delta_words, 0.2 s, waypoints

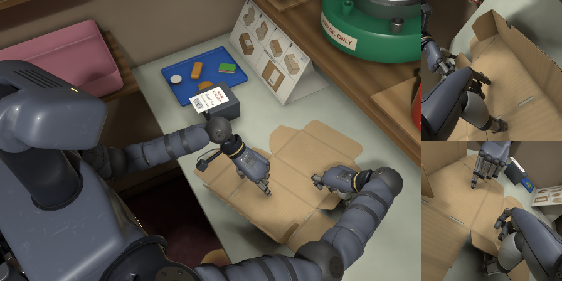R 231 1042 609, -7 99 8, -69 -10 71, 31, tips 16 15 107, 16 79 108, 6 43 75, -10 40 66, -21 39 60. L 28 1049 667, 13 98 14, -74 0 68, 58, tips 15 3 124, 15 -96 126, 6 -44 74, -10 -40 66, -22 -39 60. Base. Camera 1064, -8 78 62, 100 10 0

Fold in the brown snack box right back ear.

R left 11 up 13 away 13 tipaway 0 close 1t500500500i500500500m500500500r500500500l501500499 L left 2 down 21 tipnear 1 tipleft 1 close 15t507485502i502504501m500500500r500500499l500500500 B500500500
